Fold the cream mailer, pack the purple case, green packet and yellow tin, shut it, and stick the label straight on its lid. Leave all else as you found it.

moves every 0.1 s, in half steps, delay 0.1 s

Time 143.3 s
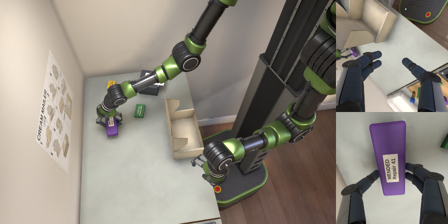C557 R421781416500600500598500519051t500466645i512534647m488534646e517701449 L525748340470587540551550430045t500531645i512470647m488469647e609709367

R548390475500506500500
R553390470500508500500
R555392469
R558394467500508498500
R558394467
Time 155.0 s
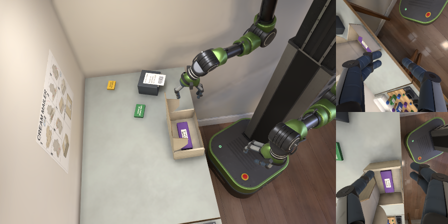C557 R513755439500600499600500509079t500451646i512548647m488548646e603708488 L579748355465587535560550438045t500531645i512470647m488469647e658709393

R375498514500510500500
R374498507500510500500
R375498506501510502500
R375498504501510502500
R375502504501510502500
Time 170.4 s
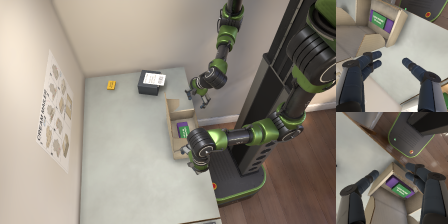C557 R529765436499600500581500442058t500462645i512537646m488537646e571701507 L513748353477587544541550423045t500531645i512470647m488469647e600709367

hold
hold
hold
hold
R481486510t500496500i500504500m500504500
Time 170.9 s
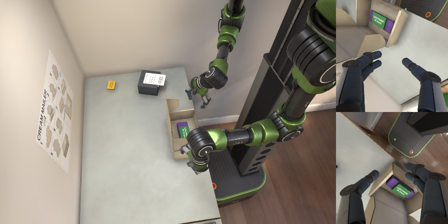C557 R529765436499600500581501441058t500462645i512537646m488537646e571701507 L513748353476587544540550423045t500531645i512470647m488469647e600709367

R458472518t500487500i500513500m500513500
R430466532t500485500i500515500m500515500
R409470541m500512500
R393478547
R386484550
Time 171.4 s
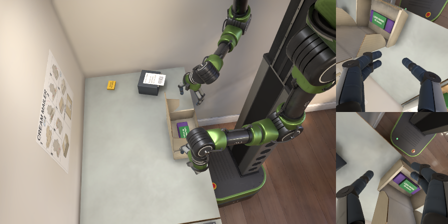C557 R517760442500600500581500441087t500447646i512551647m488552646e582702499 L513748353476587544540550423045t500531645i512470647m488469647e600709367

R382490551501504502500t500499500
R382492553501510502500
R382492553501520502500
R382492551500528502500
R384492551501534502500
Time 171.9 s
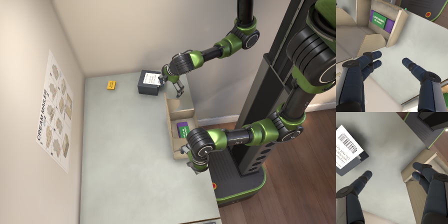C557 R492758452500600500577500436089t500446646i512552646m488553646e580707480 L513748353476587544540550423045t500531645i512470647m488469647e600709367

R384492551502538500500
R384492551502540500500
R384492551500540500500
R384492551502538500500
R384490551502538500500
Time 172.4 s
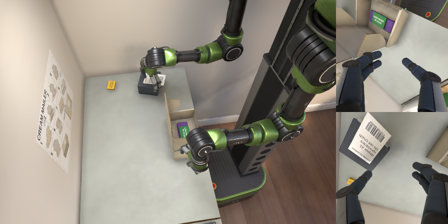C557 R466757463500600499556499417089t500446646i512552646m488553646e557710469 L513748353476587544540550423045t500531645i512470647m488469647e600709367

R386490552501538502500
R386490552500538502500
R386490552500540502500
R386490552502540500500
R386492552502540500500
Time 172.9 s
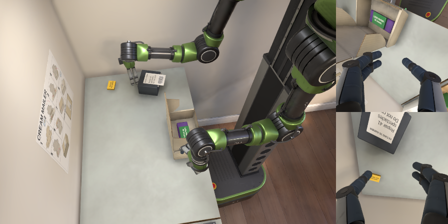C557 R441755474500600499530499405089t500446646i512552646m488553646e529705467 L513748353476587544540550423045t500531645i512470647m488469647e600709367

R386494550502538500500
R389500548500538502500
R398508544500536502500
R418516537500530500500
R442518527500522500500
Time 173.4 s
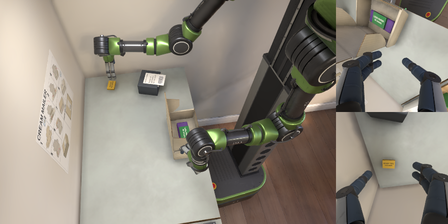C557 R417756484500600500502500400089t500446646i512552646m488553646e501690469 L513748353477587544540550423045t500531645i512470647m488469647e600709367

R469514515500514500500
hold
hold
hold
hold
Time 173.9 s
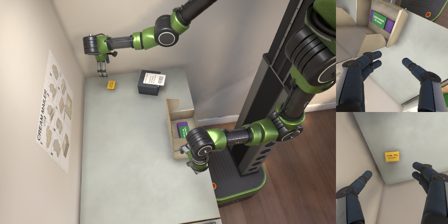C557 R411758487501600500493500400089t500446646i512552646m488553646e494684470 L513748353477587544540550423045t500531645i512470647m488469647e600709367

hold
hold
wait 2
R504496499
hold
hold
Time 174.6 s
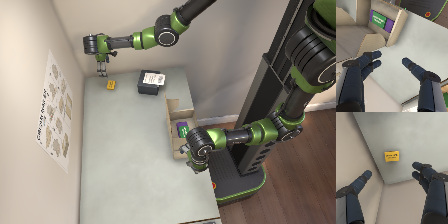C557 R411758487500600500493500400089t500446646i512552646m488553646e494684470 L513748353477587544540550423045t500531645i512470647m488469647e600709367

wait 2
R502506500e498506500 L502508500e496508499
R502520500e498522500 L502522500e498524500
R502540499e498540500 L502540499e498540500
R502554499e496548499 L502556499e498552500
R502564499e494550499 L502564499e500554500
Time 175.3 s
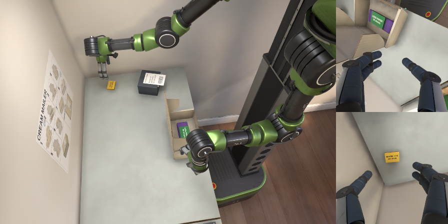C557 R411763487500600500493500400089t500446646i512552646m488553646e494690470 L513753353476587544540550423045t500531645i512470647m488469647e600714367

R502562500e496550499 L502564500e500554500
R502558500e496550499 L502558500e498554500
R502552500e498552500 L502554500e498554500
R502550499e498552500 L502552500e498554500
R502550499e498552500 L502552499e498554500
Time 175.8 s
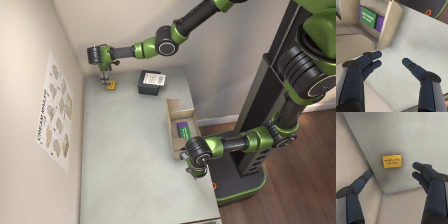C557 R411776487500600500493500400089t500446646i512552646m488553646e494701470 L513766353477587544540550423045t500531645i512470647m488469647e600726367

R502544499e500554498 L502546499e496554499
R502532500e502550499 L502532499e494548499
Re502530499 Le494528499
L502504500
hold
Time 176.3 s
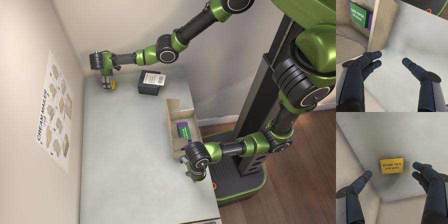C557 R411784487500600500493500400089t500446646i512552646m488553646e494710470 L513773353477587544540550423045t500531645i512470647m488469647e600735367

hold
hold
R502516499t500502500i500497500m500497500
R502532499501500502500t500505500i500495500m500495500
R504542499i500495500m500495500
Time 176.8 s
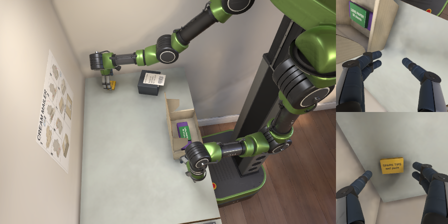C557 R411785487500600500493500400087t500447646i512551646m488552646e494709470 L513773353477587544540550423045t500531645i512470647m488469647e600734367

R504538499t500505500i500495500m500494500
R502524499t500505500i500494500m500495500
Rt500505500m500495500
Rt500505500i500495500m500495500
Rt500505500i500495500m500495500
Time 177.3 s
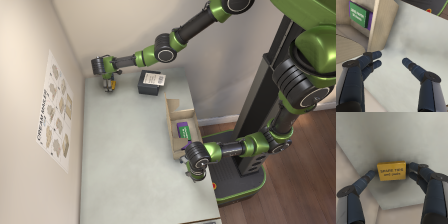C557 R411792487500600500493500400072t500455646i512544646m488544646e492708470 L513773353477587544540550423045t500531645i512470647m488469647e600734367

Rt500505500i500495500m500495500
Rt500505500i500495500m500495500
Rt500505500i500495500m500495500
Rt500505500i500495500m500495500
Rt500505500i500495500m500495500
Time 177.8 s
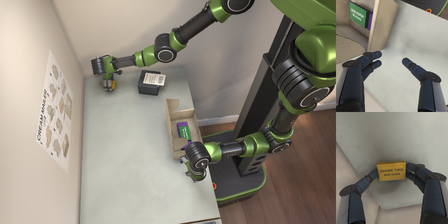C557 R411792487500600500493500400059t500461646i512537646m488538646e492708470 L513773353477587544540550423045t500531645i512470647m488469647e600734367

Rt500502500i500499500m500499500
Rt500505499i500497500m500497500
Rt500509498i500494499m500494499
Rt500511498i500492499m500492499
Ri500491499m500491499
R504484499500498500500
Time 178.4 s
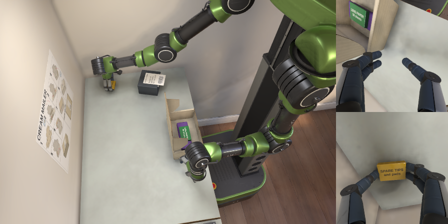C557 R411792487500600500493500400055t500464645i512536647m488536647e492708470 L513773353477587544540550423045t500531645i512470647m488469647e600734367

R504460499500494500500
R511430497500486500500
R520404493500478500500
R541394486500470500500
R564398477500466500500
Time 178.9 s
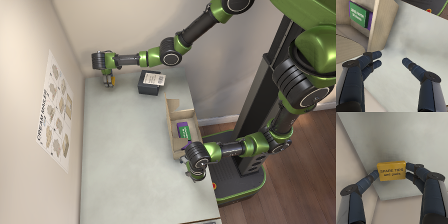C557 R414777486499600500505500400055t500464645i512536647m488536647e501716469 L513773353477587544540550423045t500531645i512470647m488469647e600734367

R586418468500464500500
R605444460500464500500
R614468457500464498500
R620484456500462498500
R620494456500462498500
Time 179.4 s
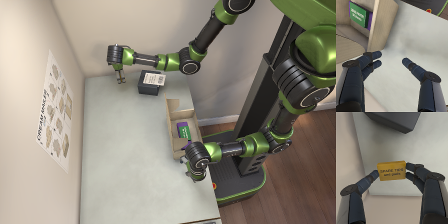C557 R435765478499600500531501405055t500464645i512536647m488536647e525729467 L513773353477587544540550423045t500531645i512470647m488469647e600734367

R620498456500464500500
R620498456500464500500
R621500454500464500500
R621500454499464498500
R620500456499464498500
